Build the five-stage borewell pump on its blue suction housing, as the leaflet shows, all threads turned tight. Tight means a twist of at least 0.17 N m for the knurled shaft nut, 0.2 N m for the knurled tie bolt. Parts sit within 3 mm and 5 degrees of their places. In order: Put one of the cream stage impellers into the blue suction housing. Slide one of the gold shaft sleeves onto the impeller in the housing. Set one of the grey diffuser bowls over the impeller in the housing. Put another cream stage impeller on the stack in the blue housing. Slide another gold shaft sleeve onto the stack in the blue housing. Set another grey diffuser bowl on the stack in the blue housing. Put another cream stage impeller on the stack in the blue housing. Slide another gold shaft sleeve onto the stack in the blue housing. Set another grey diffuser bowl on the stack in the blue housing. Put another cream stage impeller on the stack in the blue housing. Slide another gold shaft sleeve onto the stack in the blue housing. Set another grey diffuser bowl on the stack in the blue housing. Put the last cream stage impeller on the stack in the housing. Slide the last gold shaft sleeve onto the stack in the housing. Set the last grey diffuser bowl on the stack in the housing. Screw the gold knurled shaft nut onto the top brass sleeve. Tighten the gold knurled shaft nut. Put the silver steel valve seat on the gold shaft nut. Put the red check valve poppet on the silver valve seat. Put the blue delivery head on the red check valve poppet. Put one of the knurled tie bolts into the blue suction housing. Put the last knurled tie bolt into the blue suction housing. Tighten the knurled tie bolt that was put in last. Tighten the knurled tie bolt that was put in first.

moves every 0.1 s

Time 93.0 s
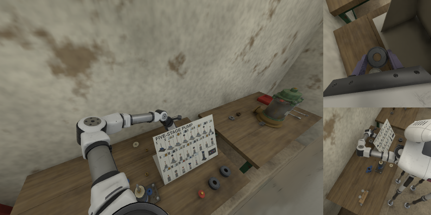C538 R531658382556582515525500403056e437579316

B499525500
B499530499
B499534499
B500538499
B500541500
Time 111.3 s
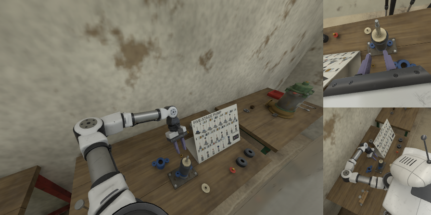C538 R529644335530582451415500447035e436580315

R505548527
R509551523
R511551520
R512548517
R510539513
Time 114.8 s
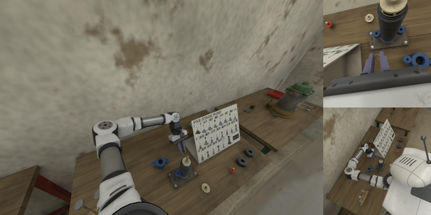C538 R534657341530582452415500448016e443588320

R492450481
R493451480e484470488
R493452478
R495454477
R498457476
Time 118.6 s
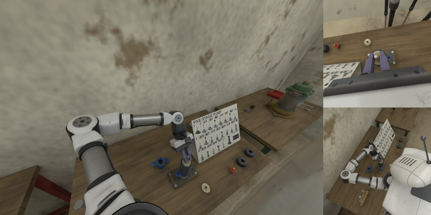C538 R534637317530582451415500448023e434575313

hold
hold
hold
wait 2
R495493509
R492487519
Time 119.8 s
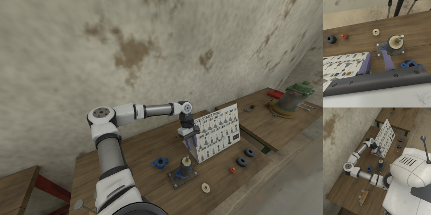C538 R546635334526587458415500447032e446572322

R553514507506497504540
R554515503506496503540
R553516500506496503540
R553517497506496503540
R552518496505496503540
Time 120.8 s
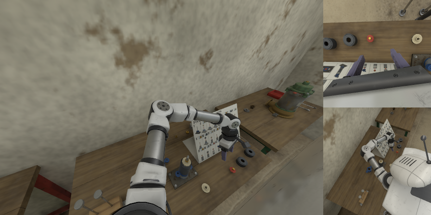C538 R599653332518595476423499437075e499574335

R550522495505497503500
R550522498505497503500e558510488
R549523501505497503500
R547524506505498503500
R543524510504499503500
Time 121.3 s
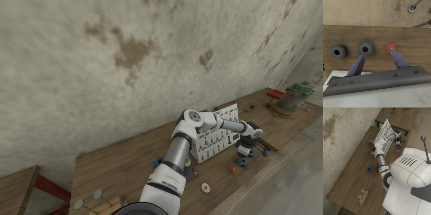C538 R624665333513598484425499433075e528581328

R534519512503500502500
R523514512503500501500
R511507509
hold
hold
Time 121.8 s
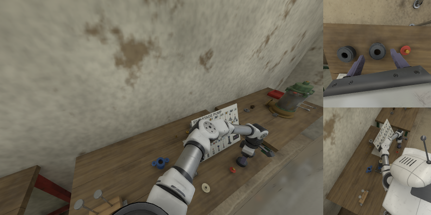C538 R632670337511599487425500433075e542587321

hold
hold
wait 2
R502507498
R504514496
R503520496
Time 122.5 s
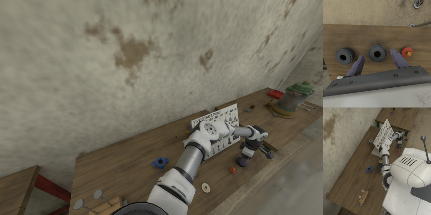C538 R633673336511599487425500433075e543589320

R502521499
R501519500
R500515500
hold
R500503500
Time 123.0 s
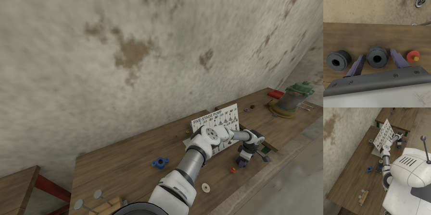C538 R634680336512599487426500433075e544594318

hold
R500500500500500500460
R500500500500500500460
R500500500500500500460
R500500500
R500500500500500500460
R500500500500500500490
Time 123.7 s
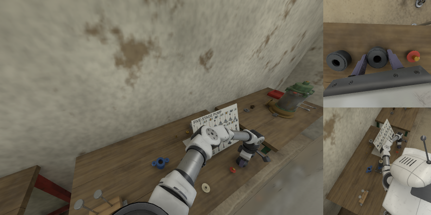C538 R634681336512599487426500433056e545594318

R500500500500500500490
R500500500500500500490
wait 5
R497487500500501500500
R491475501
R478466502500501500500
R464465500499501500500
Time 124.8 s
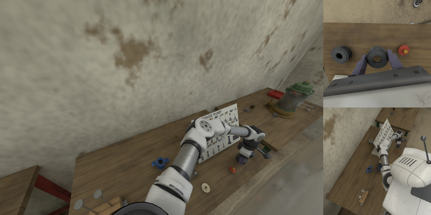C538 R628671336512599488425501434056e539588323

R455465499
R453467498e451465520
R452468497e452466515
R452469496
R452469496
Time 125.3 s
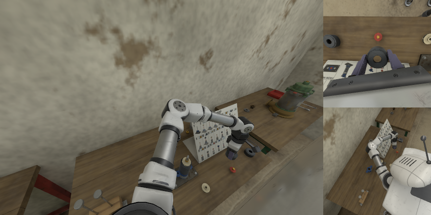C538 R604654334512598487424501435056e513571332

R451470496
R451470496
R451470496
R452470496
R451471496
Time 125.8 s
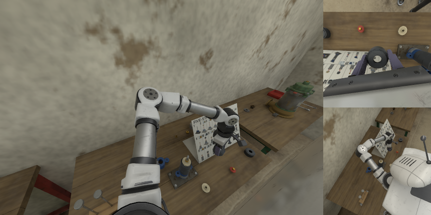C538 R579639332512598487424501435056e488558332

R451471496e449486490
R451471496e446493488
R451472496e447492484
R450474495e448499482
R449475494e446505480
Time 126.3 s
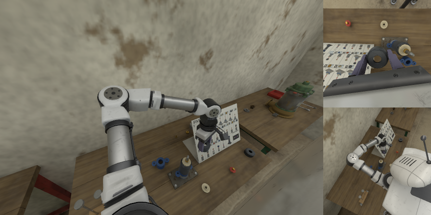C538 R554625330512599487424501435056e461553324

R448478494499499500500e448505476
R448484492
R450491490
R460499490
R472505491
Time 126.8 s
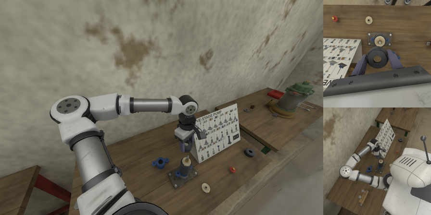C538 R530620325512598487425501434056e437554310

R486505495
R495502498500499501500
R500500500
hold
hold
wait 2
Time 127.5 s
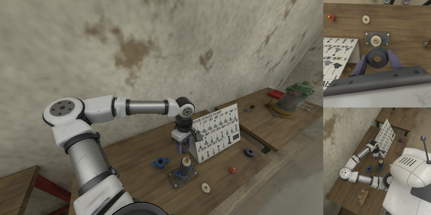C538 R528621324511599487425500433056e435554308

R508500491
R515503483
R516512482
R512523486
R507534492
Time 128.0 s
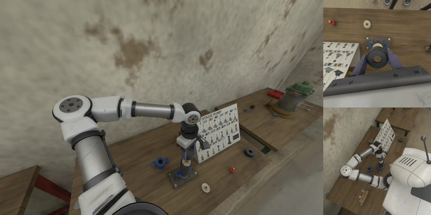C538 R533626318511599487425500433056e439555312

R503539497
R500534500
R499524500
R499515500
R500511500
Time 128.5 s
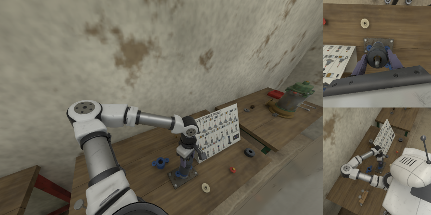C538 R534640318511599487425500433056e440561315

hold
R500502500
hold
hold
hold
R500500500500500500516
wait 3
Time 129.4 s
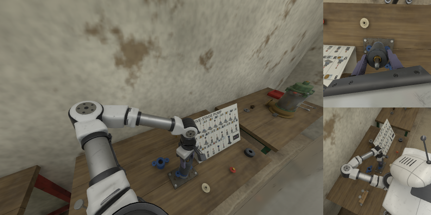C538 R534642318511599487425500433059e440562316

hold
hold
hold
hold
R494491507
R489481512500498499500
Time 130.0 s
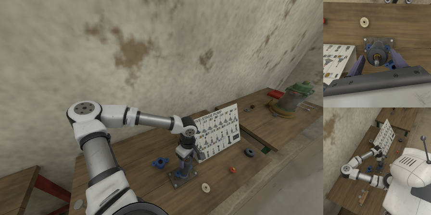C538 R533640319511599487426500433072e440561315

R496470506499492499500
R510467493498485499500
R524475482498481498500
R532487475498480497500
R536500471498481497500
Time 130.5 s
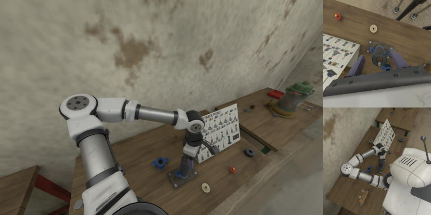C538 R542628313518598489447500415072e441554313

R539509471498481497462e529505522
R538516472499481497500e532511524
R535521473499480496500
R531524476499480496500
R527526480499480496500
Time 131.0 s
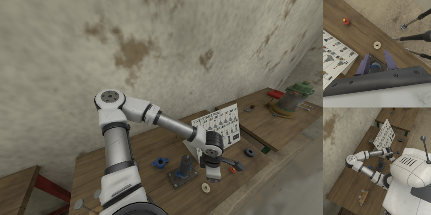C538 R560638299527596494478500402035e458556324

R523529484499480496500
R518530488500480496500
R512531493500480497500
R508532497500481497500
R503533502500481497500
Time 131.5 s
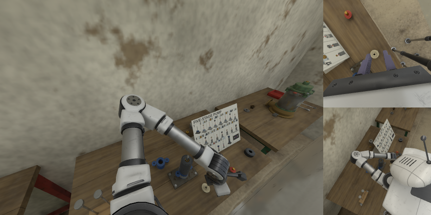C538 R567654295533594504512500401034e472565331

R499534507501480497500
R495535512501480497500
R493536515501481497500
R492531516501485498500
R494523514501489499500
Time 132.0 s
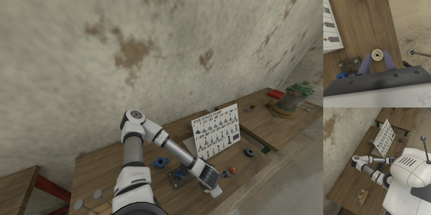C538 R564671302534593515542500409034e469584332

R496512508
R499504503
hold
hold
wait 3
R501506498500502500500
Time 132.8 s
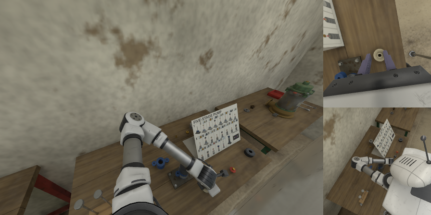C538 R564673303533593517544500410034e468587332

R503513497500505500500
R503517497e506508501
R501517499500502500500
R500511499
hold
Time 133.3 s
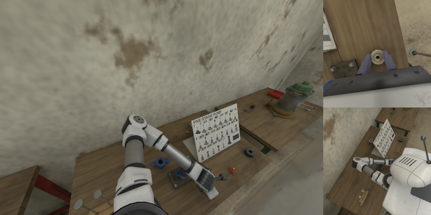C538 R564680302534593515540500408034e470591332

hold
R500500500500500500466
hold
hold
hold
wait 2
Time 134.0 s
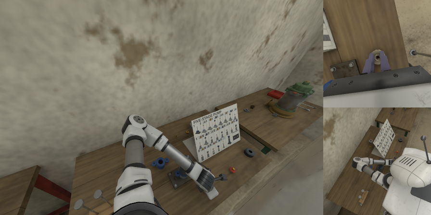C538 R564680302534593515540500408017e470591332

hold
hold
R501487499
R503472497500502500500
R506457495500505500500e503465503
R508450496500507500500
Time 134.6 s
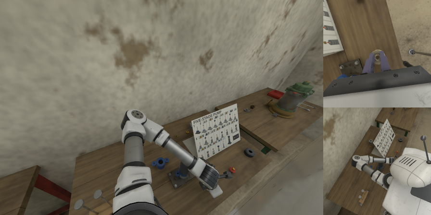C538 R566670301535593514537500407017e470584332

R507446502500508500500
R503446509500509500500
R497447516500510500500e478448485
R491449519499509500500
R483451520499509500500
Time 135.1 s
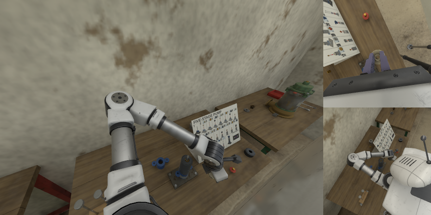C538 R565640307536593508521500402017e463559327

R477454519500508499500
R469458517500508500500
R463462514500507500500
R457467512499507500500
R452474509499507500500
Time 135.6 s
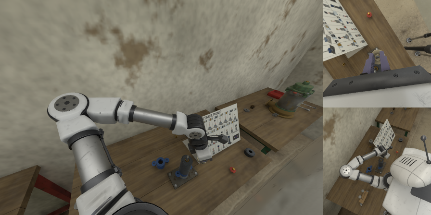C538 R547620314538593503508500400017e438551310

R449485509499507500500
R450496509500506501500
R461506510500505501500
R474511509500504501500
R488509506499503500500
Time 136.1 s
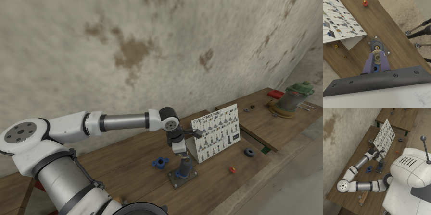C538 R527620318538593499498500400017e419560292

R496504503500501500500
R500501500
hold
hold
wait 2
R512501500500501500500
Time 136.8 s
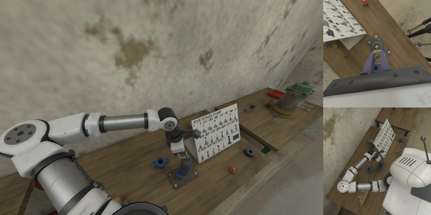C538 R527621319538593499498500400017e419561292

R523503500500503500500
R522507500
R513511499
R505513499
R502514499500501500500
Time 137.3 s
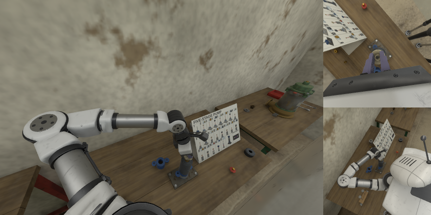C538 R535625318538593498495500400017e425561301

R500516500
R500518500500500500500
R500518500
R500520500
R499520500
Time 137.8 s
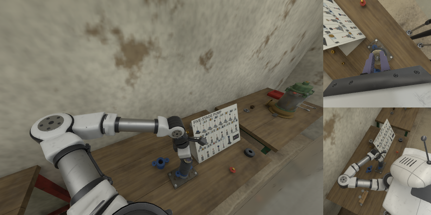C538 R535632319538593499495501400017e425564302

R500517500
hold
hold
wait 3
R500513500
R500515500
